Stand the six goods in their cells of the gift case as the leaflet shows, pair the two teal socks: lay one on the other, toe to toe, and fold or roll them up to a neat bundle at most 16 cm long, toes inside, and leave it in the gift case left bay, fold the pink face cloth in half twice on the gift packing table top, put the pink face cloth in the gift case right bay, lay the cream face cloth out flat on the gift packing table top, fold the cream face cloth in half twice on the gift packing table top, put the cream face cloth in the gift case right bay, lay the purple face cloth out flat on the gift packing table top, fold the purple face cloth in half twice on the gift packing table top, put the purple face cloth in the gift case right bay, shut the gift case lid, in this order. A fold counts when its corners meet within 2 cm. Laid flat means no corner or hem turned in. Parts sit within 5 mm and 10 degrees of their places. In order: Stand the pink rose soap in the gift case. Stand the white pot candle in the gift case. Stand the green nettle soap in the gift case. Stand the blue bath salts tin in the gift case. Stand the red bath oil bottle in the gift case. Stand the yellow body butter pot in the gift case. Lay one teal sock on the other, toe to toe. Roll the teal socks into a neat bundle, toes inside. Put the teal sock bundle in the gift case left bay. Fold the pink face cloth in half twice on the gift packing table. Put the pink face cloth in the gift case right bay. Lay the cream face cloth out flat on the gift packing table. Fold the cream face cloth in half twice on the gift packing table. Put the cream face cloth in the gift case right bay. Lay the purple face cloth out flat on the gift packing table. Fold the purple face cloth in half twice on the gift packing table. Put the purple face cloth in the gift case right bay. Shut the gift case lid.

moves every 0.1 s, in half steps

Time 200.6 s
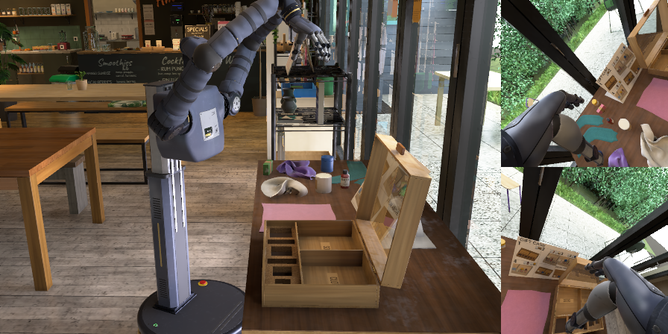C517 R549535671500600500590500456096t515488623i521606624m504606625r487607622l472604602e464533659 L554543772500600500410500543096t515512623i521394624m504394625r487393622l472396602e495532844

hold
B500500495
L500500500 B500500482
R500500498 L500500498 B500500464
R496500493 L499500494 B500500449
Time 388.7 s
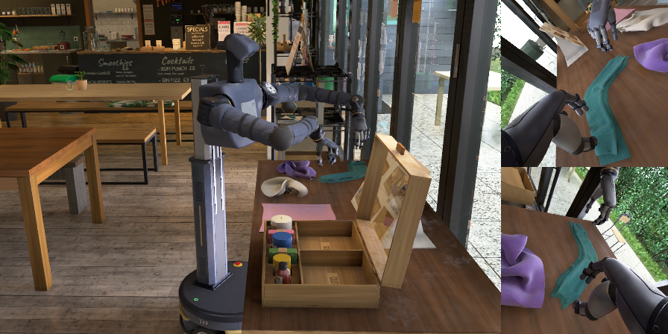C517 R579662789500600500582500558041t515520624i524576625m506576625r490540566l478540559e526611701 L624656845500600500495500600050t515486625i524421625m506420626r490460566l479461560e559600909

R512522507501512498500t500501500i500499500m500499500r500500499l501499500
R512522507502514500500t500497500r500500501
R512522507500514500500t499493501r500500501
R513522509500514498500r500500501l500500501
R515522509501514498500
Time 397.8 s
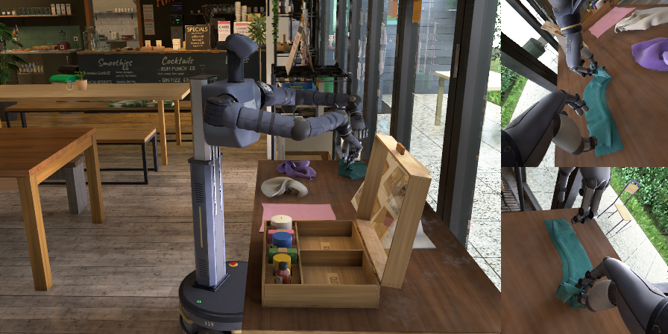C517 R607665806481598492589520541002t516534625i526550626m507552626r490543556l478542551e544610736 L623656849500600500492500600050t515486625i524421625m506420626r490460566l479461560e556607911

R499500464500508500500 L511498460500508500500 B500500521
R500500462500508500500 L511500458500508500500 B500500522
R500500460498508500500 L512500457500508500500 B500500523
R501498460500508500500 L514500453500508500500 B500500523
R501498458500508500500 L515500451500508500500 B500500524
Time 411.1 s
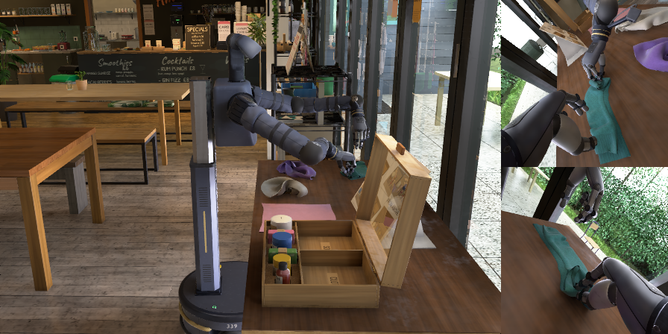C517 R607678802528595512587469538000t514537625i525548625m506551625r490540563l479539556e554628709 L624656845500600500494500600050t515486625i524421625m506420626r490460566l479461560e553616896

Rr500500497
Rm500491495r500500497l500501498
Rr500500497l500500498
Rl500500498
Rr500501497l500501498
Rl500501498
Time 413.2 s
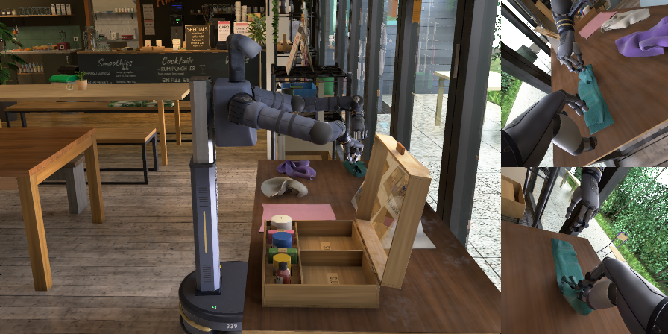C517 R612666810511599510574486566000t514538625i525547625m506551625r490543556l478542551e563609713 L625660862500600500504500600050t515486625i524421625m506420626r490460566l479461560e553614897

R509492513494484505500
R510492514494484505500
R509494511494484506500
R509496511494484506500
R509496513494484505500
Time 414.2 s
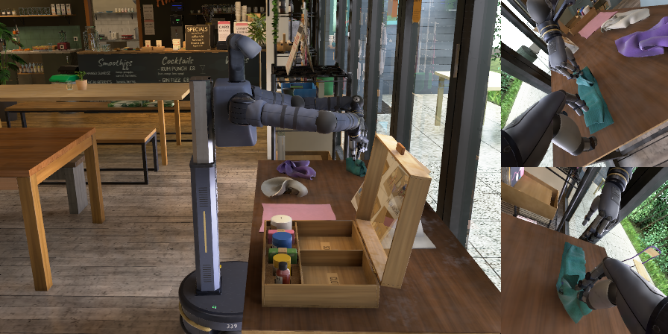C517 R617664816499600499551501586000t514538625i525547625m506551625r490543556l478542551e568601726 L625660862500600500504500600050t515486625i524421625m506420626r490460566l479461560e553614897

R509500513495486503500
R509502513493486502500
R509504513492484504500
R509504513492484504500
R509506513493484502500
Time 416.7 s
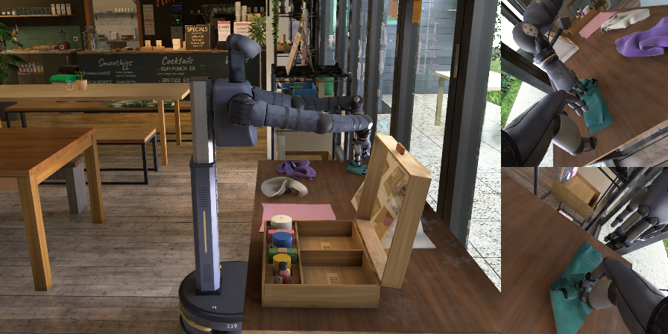C517 R623674825497598479514521597000t514539625i525549625m506552624r490542558l478541552e569609756 L625660862500600500504500600050t515486625i524421625m506420626r490460566l479461560e553615897

Rt501491500i500514500m500512501r500499505l500499505
Rt501489501i499514499m500510501l500500503
Rt500494501i499506500m500504501r500500502l500500502
Rt500498500i499502500m500501500
Rt500501500i500499501m500499500r500500502
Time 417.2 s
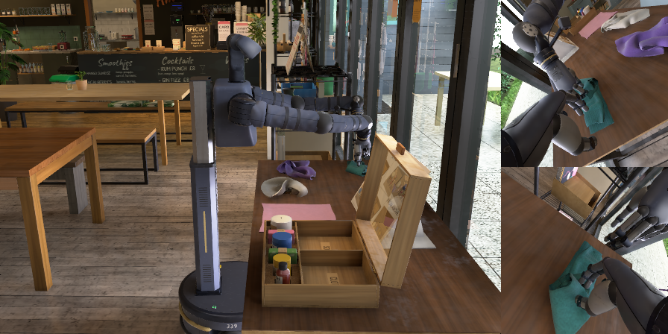C517 R623674825497598479514521597020t515529624i523564625m506564625r490541564l478539558e569609757 L625660862500600500504500600050t515486625i524421625m506420626r490460566l479461560e553615897

Rt500501500r500500502l500500501
hold
Ri500499500r500499501
hold
Rt500497500i500503500m500503500
R500492500t500489500i500511500m500511500
R500482500
R500470500e504478495
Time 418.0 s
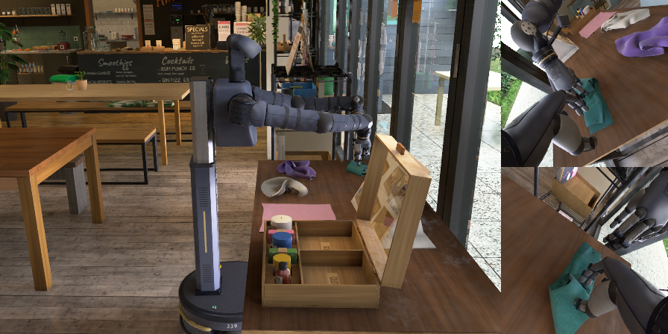C517 R623673825497598479514521597030t515525625i523570626m506569625r490540566l478539559e569608756 L625660862500600500504500600050t515486625i524421625m506420626r490460566l479461560e553615897

R501460498e503474490
R497452495500504500500e504470480
R493452487502508501500e506474466
R492464479504512499500e504480447
R491482470505518497500e504484439
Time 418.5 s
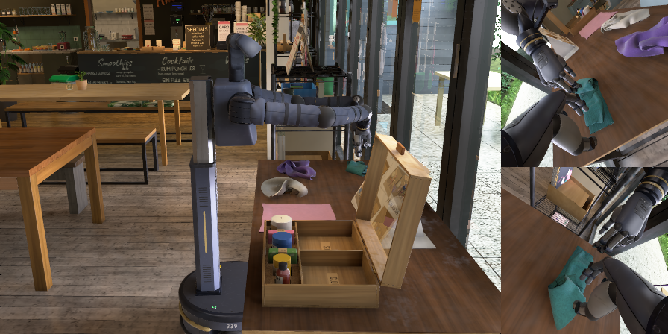C517 R622661823497598481519519596040t515519624i523574626m506574625r490540566l478539559e571601749 L625660862500600500504500600050t515486625i524421625m506420626r490460566l479461560e553614897

R487492467505522497500
R487492467507522498500
R487492467507522498500
R485494468507522498500
R485494468505520497500
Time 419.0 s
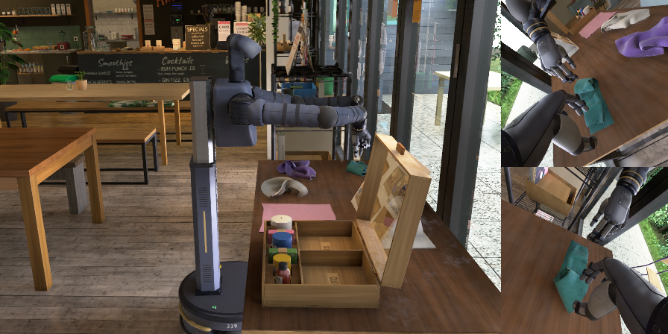C517 R619659815496599487537514592040t515519624i523574626m506574625r490540566l478539559e570598732 L625659862500600500504500600050t515486625i524421625m506420626r490460566l479461560e553615897

R485494466505520497500
R487492467508522496500
R487494467507522498500
R487494467505522497500
R487494469505520497500e487482460
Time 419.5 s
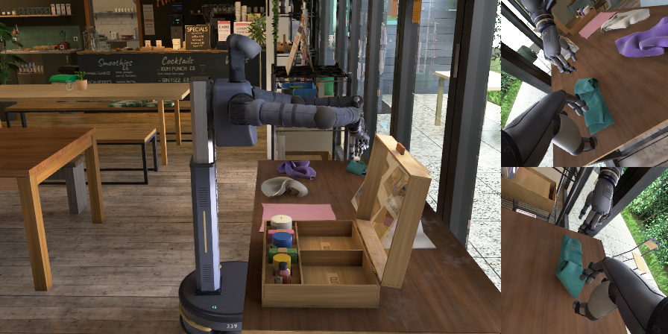C517 R615658805498600494557506582040t515519624i523574626m506574625r490540566l478539559e566595718 L625660862500600500504500600050t515486625i524421625m506420626r490460566l479461560e553615897

R487494469505520497500e485486460
R487494467505522497500e485494462
R488494471505518497500e484498464
R491494476505514497500e487496473
R493498483503510499500
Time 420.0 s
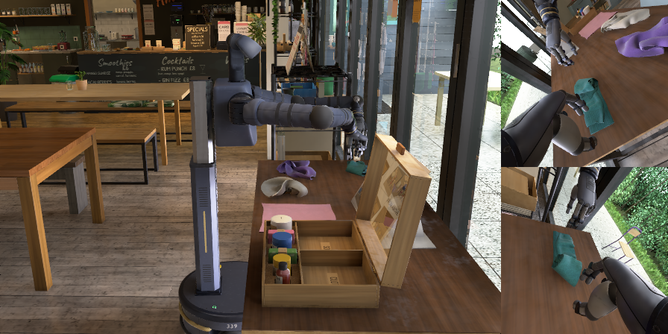C517 R612656798500600499571501571040t515519624i523574626m506574625r490540566l478539559e562593709 L625660862500600500504500600050t515486625i524421625m506420626r490460566l479461560e553614897

R495498490502508501500
R497500495500504500500
hold
hold
hold
L499502497498500499500t500493500i500505500m500505500
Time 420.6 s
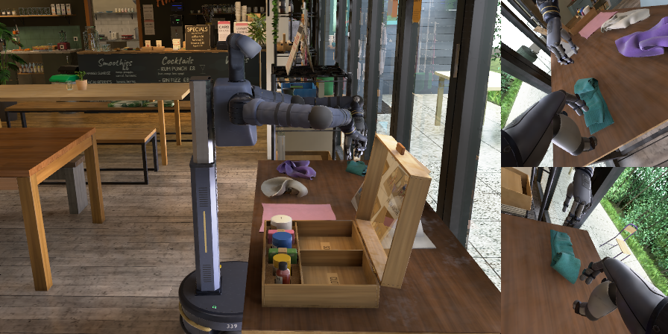C517 R611656796500600500573500568040t515519624i523574626m506574625r490540566l478539559e562593707 L625660862500600500504500600050t515486625i524421625m506420626r490460566l479461560e553614897

L499508496
L500514492497500501500i500505500m500505500
L500520487497498501500t500499500i500501500m500501500
L499526483496498499500t501493499i499503500m500504499r500500499l500500499
L499528483496498499500t500498500i500503500m500503500r500499500l500501500
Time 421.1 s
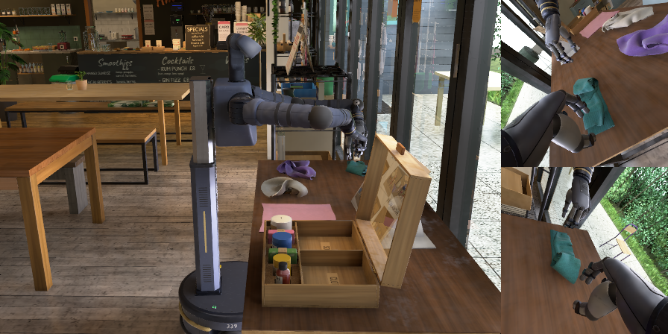C517 R611656796500600500573500568040t515519624i523574626m506574625r490540566l478539559e562593707 L625664859500600498503502600038t515479625i524426625m506426625r490460566l479461560e553617896

L499528483494500500500t500493499i499504500m500504499r500500499l500500499
L500530481494500500500t500501500i500501500m500499500r500500501l500500501
L500530481496498501500t500502500m501500500
L500530485
L499534491498500499500m500501500
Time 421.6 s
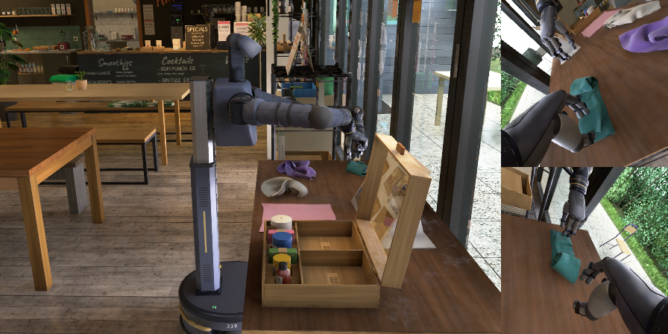C517 R611656796500600500573500568040t515519624i523574626m506574625r490540566l478539559e562593707 L625671855499600494501506600033t515477624i523429625m507428625r490460566l479461560e553621893

L499532496
L500528500
L500524500
L500518500
L500510500
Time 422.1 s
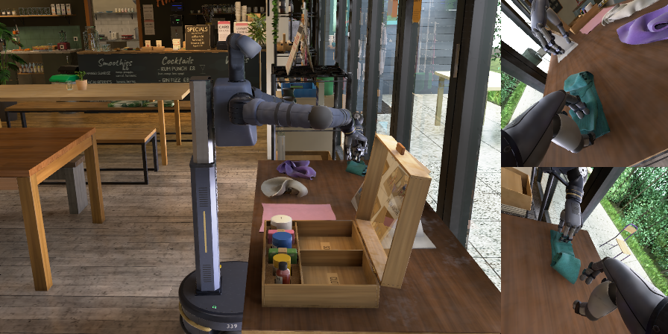C517 R611656796500600500573500568040t515519624i523574626m506574625r490540566l478539559e562593707 L625679854500600493502507600034t515478624i523429625m506429625r490460567l479461560e553624890

hold
hold
hold
L499504497t500495500i500505500m500504500
L499504496
L500504494i500505500m500504500
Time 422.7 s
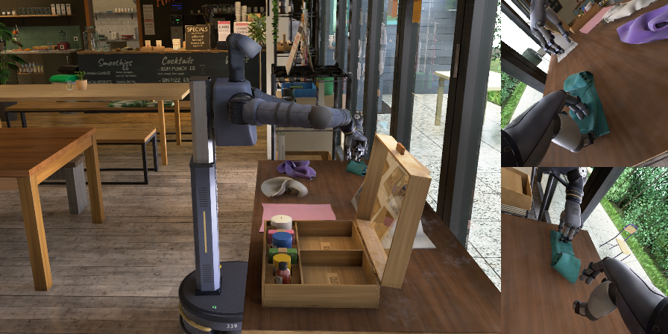C517 R611656796500600500573500568040t515519624i523574626m506574625r490540566l478539559e562593707 L625680854500600493502507600029t515475624i524432625m506432625r490460567l479461560e553624890

L500502494t500496500i500505500m500504500
L500502494t500496500i500505500m500504500
L498502493t500496500i500505500m500504500
L498502493t500496500i500506500m500504500
L499502496t500496500i500505500m500504501
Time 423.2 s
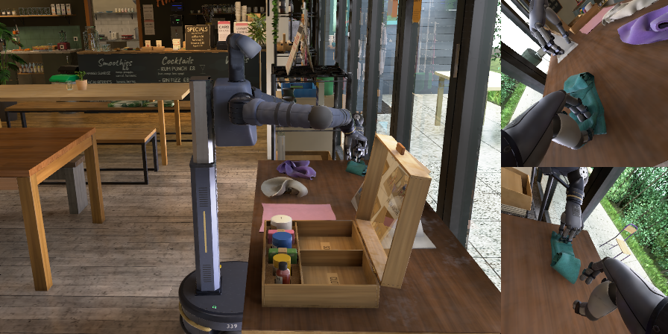C517 R611656796500600500573500568040t515519624i523574626m506574625r490540566l478539559e562593707 L625680852500600493502507600017t515470624i524439626m506438625r490460567l479461560e553625890

L500502494t500496500i500506500m500504501
L500502494t500495500i500506500m500504500
L500502494t500495500i500506500m500505500
L499502496t500495500i500507500m500505500
Lt500494500i500507499m500505500
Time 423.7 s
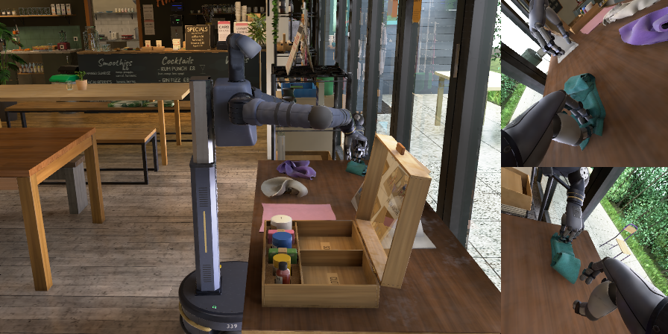C517 R611656796500600500573500568040t515519624i523574626m506574625r490540566l478539559e562593707 L625679850500600493502507600006t514466625i524446626m506444626r490460567l479461560e553625889

Lt501493499i500507498m500505499
Lt501493499m500506499
L500504500t501496499i499504499
Li498502500m500506500
Lt501489497i498504499m499503498r500500499l500500499
R497498497500502500500 L500498500t502481494i497507497m499506496r500500497l500500498e500494506
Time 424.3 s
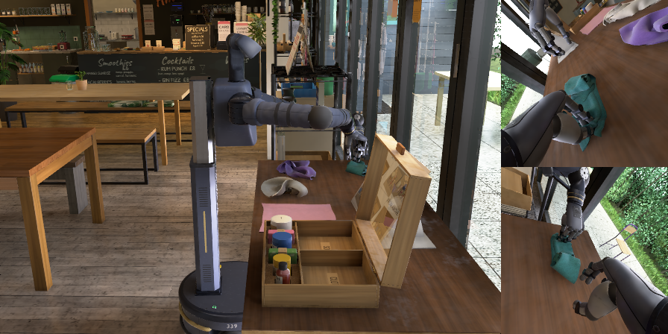C517 R611656796500600500573500568040t515519624i523574626m506574625r490540566l478539559e562593707 L625679850500600493502507600003t514467626i524450626m507449627r490460567l479461560e553625889

R490496491500504500500 L500492500t503473491i497511496m499509494l501500497
R484494485500506500500 L499482496502500501500t503473490m499511494r500500497
R477492478500508500500 L497474491504502499500i496512495r500500497l501499497
R471490472500510500500 L497470484509502499500r500500497
R468488469500510500500 L496468478511502499500t503474490r500500497l500500498
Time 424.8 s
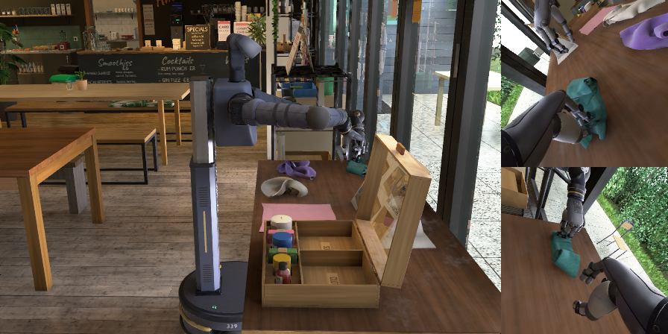C517 R606654792500600500577500563040t515519624i523574626m506574625r490540566l478539559e558592702 L625674848500600497503503600001t514465625i524449626m506448626r490460562l479460556e553622891

R466488468500510500500 L498468474513504500500r500500497l500500498
R466488468499512502500 L496472472513504500500l500500498
R466490468499512502500 L497476470513504500500r500499497l500499498
R466488468500512500500 L496478472515504500500l500499498
R466488468500512500500e477488474 L496480472515504500500l500499498
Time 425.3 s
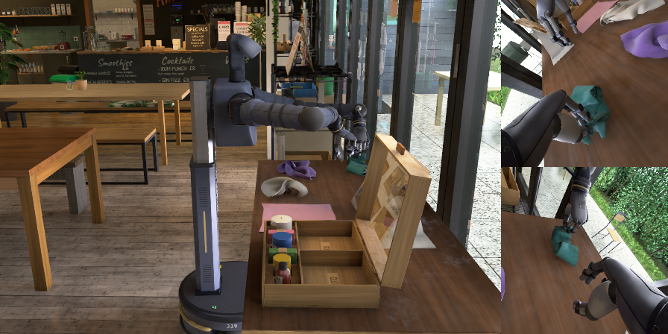C517 R597651783500600500584500554040t515519624i523574626m506574625r490540566l478539559e552591693 L624667841500600509506491599001t514465625i524449626m506448626r490459558l479459553e556618888

R466488468500510500500 L495482469513504498500r499499499
R471490472500508500500 L494486471513504498500r499499499l500499499
R477494478499508502500 L496490474513504500500
R486496485499506502500 L497490476513504500500r500499499
R490496491 L498494480511502499500r500498499
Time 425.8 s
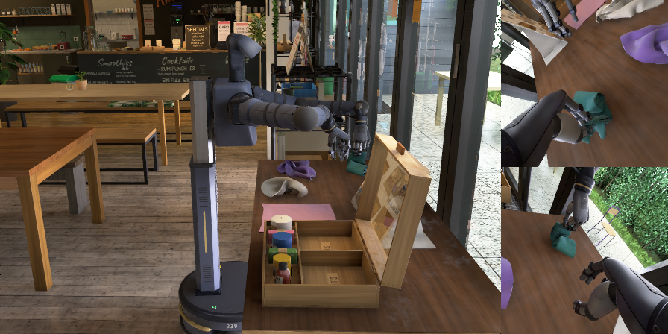C517 R590649776500600500588500547040t515519624i523574626m506574625r490540566l478539559e546590687 L623664834502598521510479597001t514465625i524450626m506448626r490458557l478458551e559615883

R495498496500502500500 L498496485
L499496491503502499500
hold
L500500500502500501500
hold
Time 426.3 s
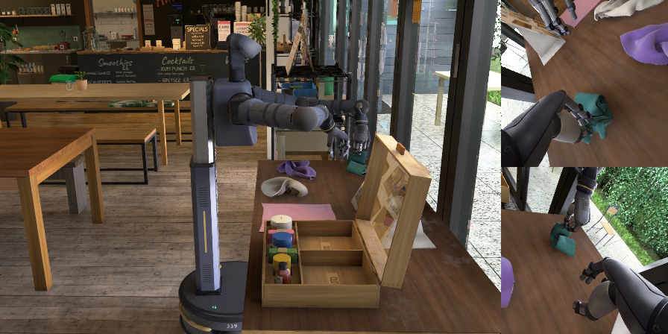C517 R589648776500600500588500547040t515519624i523574626m506574625r490540566l478539559e546590686 L623663832503597525511475596001t514465625i524450626m506448626r490457556l478458551e560614882

hold
hold
hold
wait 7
L499498496
L499498491503502499500
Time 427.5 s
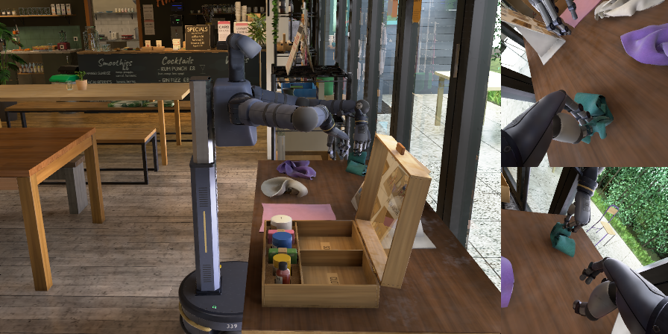C517 R589648776500600500588500547040t515519624i523574626m506574625r490540566l478539559e546590686 L623663832503597525511475596001t514465625i524450626m506448626r490457556l478458551e560614881

L498498487507502498500
L497498482509502499500
L496498478511502499500
L495500475513504500500
L496500474513504498500
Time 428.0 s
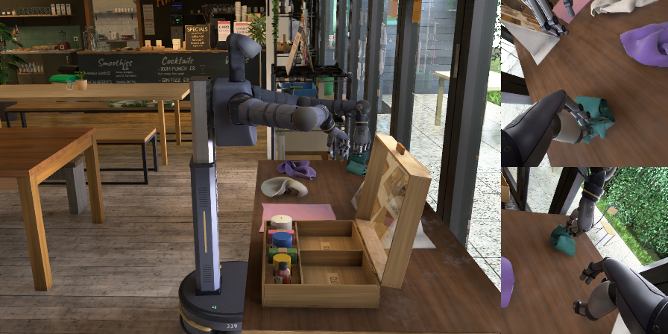C517 R589648776500600500588500547040t515519624i523574626m506574625r490540566l478539559e546590686 L622663827504594533513467593001t514465625i524450626m506448626r490457556l478458551e561612877

L498502474513504498500
L496506474511504497500e510486474
L495512475511504497500e505494476
L496518478511502499500e504498472
L496522480511502499500e503504471
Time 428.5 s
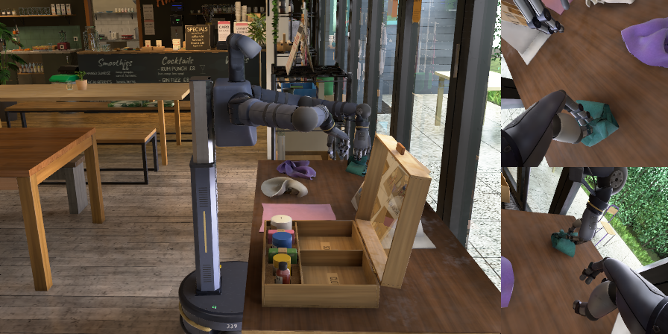C517 R589648776500600500588500547040t515519624i523574626m506574625r490540566l478539559e546590686 L621666820507589544515455588001t514465625i524450626m506448626r490457556l478458551e563611869

L497522482509502499500
L496520486509502499500
L499512491509500499500
L499506491507500498500
L500502494505500497500
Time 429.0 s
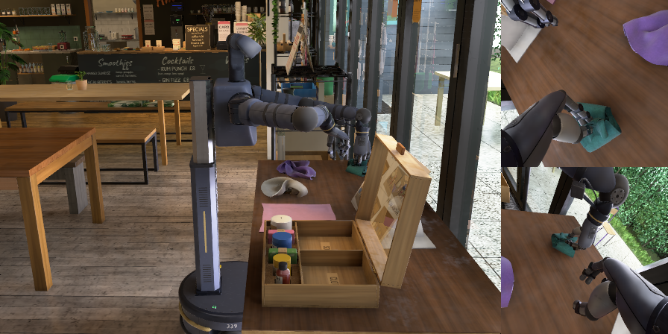C517 R589648776500600500588500547040t515519624i523574626m506574625r490540566l478539559e546590686 L621669817509586551515448584001t514465625i524450626m506448626r490457556l478458551e563611863

L499502496504500499500
hold
hold
L500500500
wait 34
Lt503476491i497510496m500509495
L500498500t502487495i499501498m500501497r500502504l501502502
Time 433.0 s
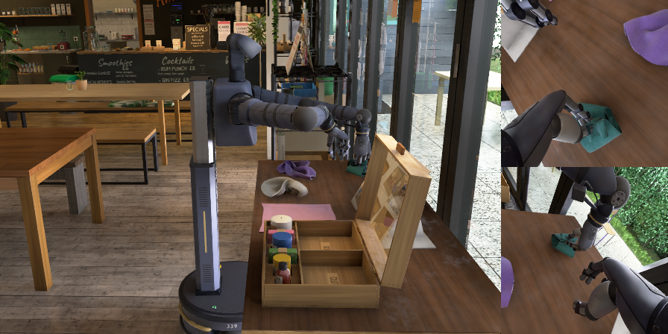C517 R589648776500600500588500547040t515519624i523574626m506574625r490540566l478539559e546590686 L621669817509585552515447583001t515465626i524449626m507448625r490457556l478458551e564611862

Lt501500498i500489501m500492499r500504505l501502506
Lt500506499i500487501m499488500r500502509l501502507
Lt500508500i499487500m500489501r500501506l500501505
Li499493499r500500504l500501504
Lt500503500i500498499m500498500r500500502l500500502
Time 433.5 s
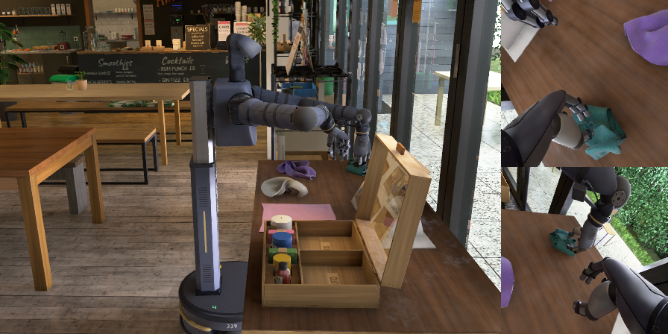C517 R589648776500600500588500547040t515519624i523574626m506574625r490540566l478539559e546590686 L621669817509585552515447583022t515471624i523434626m506435626r490460565l479461559e564611862

Ll500500501
L499498497t500499500i500501500m500501500
Li500501500
L499496497
hold
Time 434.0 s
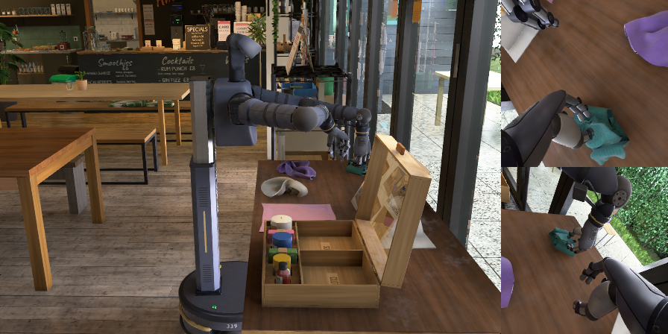C517 R589648776500600500588500547040t515519624i523574626m506574625r490540566l478539559e546590686 L620669816509585552515447583020t515470624i524436626m506435626r490460566l478461560e564611862

L501496498
hold
hold
hold
L498498493t500505500i500495500m500495500
L497498484
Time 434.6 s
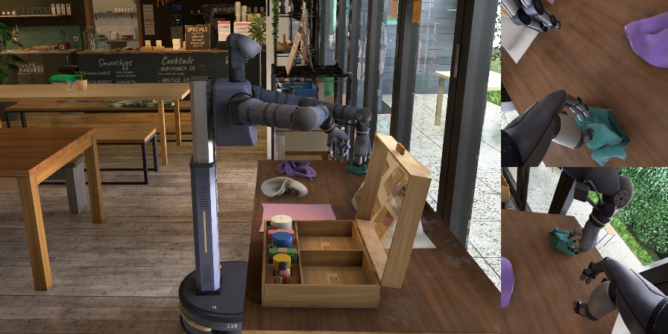C517 R589648776500600500588500547040t515519624i523574626m506574625r490540566l478539559e546590686 L620668815509585552515447584024t515472624i524433626m506433626r490460566l478461560e564611861

L496494474t500505500
L494490467498500499500
L494478471491498501500
L497466482483496501500
L499460491480494502500
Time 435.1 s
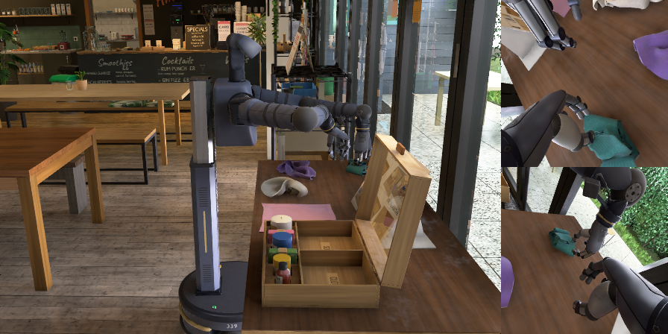C517 R589648776500600500588500547040t515519624i523574626m506574625r490540566l478539559e546590686 L619663808508589545513454588030t515476624i524431626m506430626r490460566l478461560e564610859

L499462497480494504500
L497464503480494502500
L498470514483492501500
L497478529485488502500
L495484542485486500500e491504564
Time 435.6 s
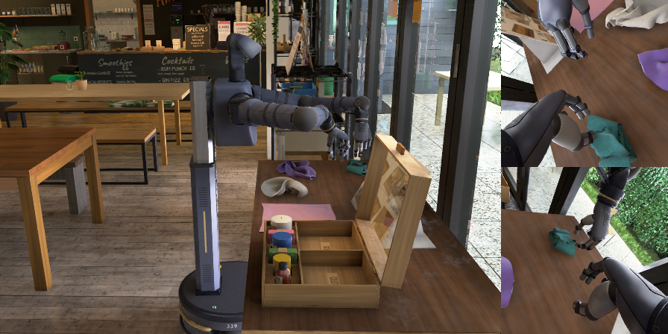C517 R589648776500600500588500547040t515519624i523574626m506574625r490540566l478539559e546590686 L618655810503595532508468594030t515476624i524431626m506430626r490460566l478461560e563610869

L495488551485484500500
L497488551485484500500
L497488549488484498500
L495488549488484498500
L495488551487484500500
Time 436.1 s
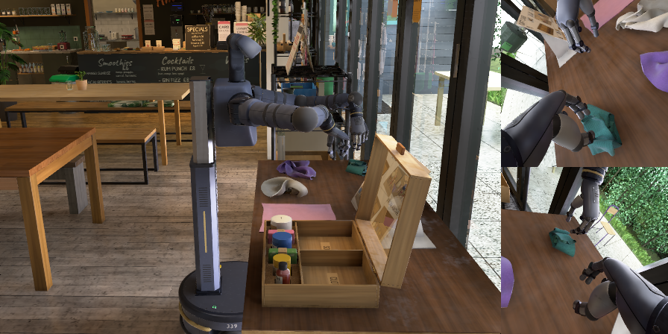C517 R589648776500600500588500547040t515519624i523574626m506574625r490540566l478539559e546590686 L617651825501598518491482598030t515476624i524431626m506430626r490460566l478461560e558612887

L495490551487484500500
L497490551488484498500
L497488551488486498500
L495488549487486500500
L496488547487484500500
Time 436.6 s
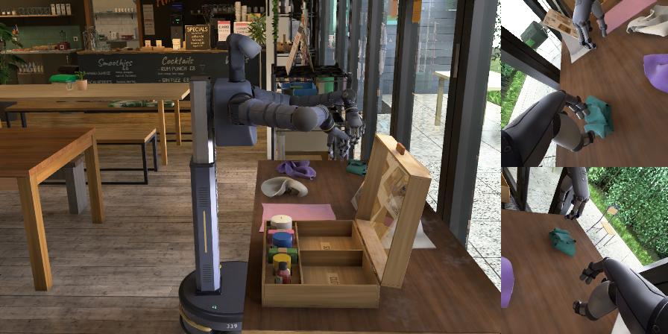C517 R589648776500600500588500547040t515519624i523574626m506574625r490540566l478539559e546590686 L616648838500600506477494597030t515476624i524431626m506430626r490460566l478461560e551615900

L495492542490486499500
L496494534492490500500
L499494525494492500500
L500496515496496499500
L500498506498498499500
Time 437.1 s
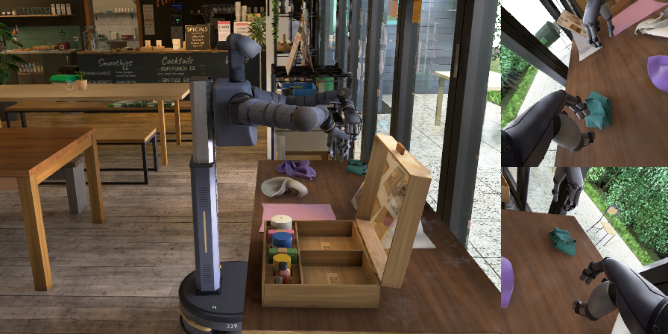C517 R589648776500600500588500547040t515519624i523574626m506574625r490540566l478539559e546590686 L616647845500600500470500595030t515476624i524431626m506430626r490460566l478461560e545617907

hold
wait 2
Lt505498500i500496500m500499500
Lt528487498i502477500m500488503r500501505l500500501
Lt547466486i503454493m500458502r498491535l500500516
Lt548448469i503436476m499439493r494449554l493478540
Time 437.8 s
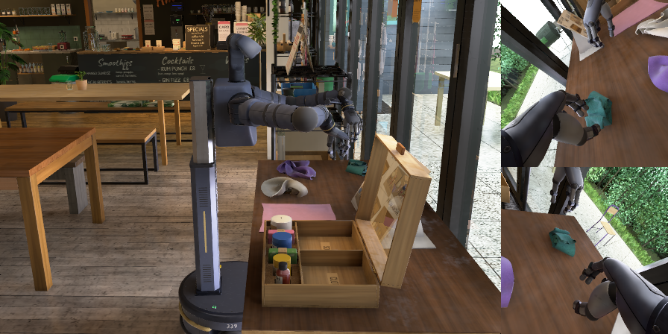C517 R589648776500600500588500547040t515519624i523574626m506574625r490540566l478539559e546590686 L616647845500600500469500595037t541465623i525409626m507416629r490461575l479462563e545617908

Lt523439457i501453476m498432475r493405533l483436537
Lt497449460i500474481r493404498l479422513
Lt490471476i499492492r498440477l486439490
Lt488486489i500494493m499493492l495472483
Lt493494496r500494494l501490490
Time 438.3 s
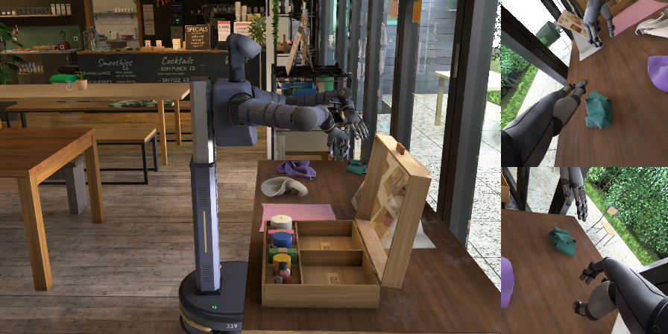C517 R589648776500600500588500547040t515519624i523574626m506574625r490540566l478539559e546590686 L616647845500600500469500595029t561399574i526360600m505348604r482357599l459381590e545617908

L499502502500502500500t495497499r500498498l501497496
L501506509500504500500m500499499l501498497
L505512518502506501500t499500502i500499500e499494504
L506518527504508501500
L508522536506512500500
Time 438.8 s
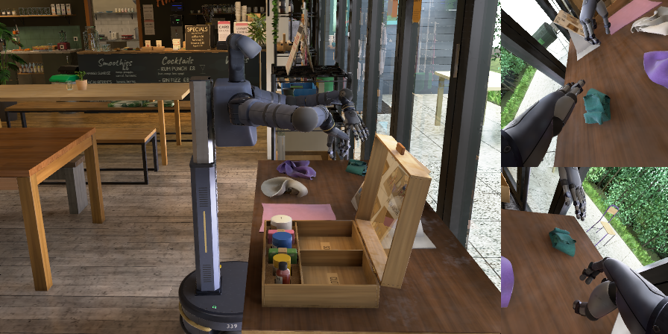C517 R589648776500600500588500547040t515519624i523574626m506574625r490540566l478539559e546590686 L617649849500600502473498596030t556396574i527356596m504346602r482355597l460378585e545616908

L508528540506516500500t501500500
L511530545506516502500t500499500l500500501
L510530547506516502500t499499500
L511528545506516500500
L511530545506516500500t495498500
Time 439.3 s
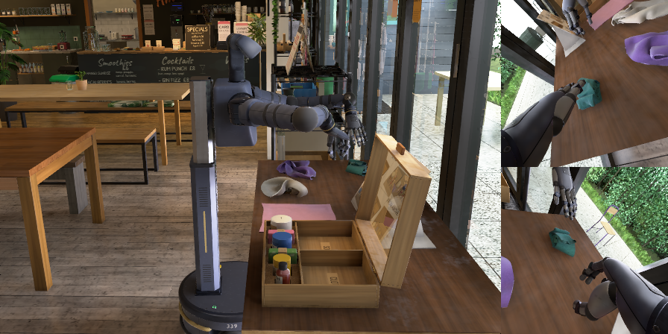C517 R589648776500600500588500547040t515519624i523574626m506574625r490540566l478539559e546590686 L619657861500600507488493599030t557396574i527356597m504346602r482355597l460377586e546616906

L511530545506516500500
L511530545506516502500l500500499
L511530545506516502500t501501500
L511530545506516500500
L510536536506514500500t503501500
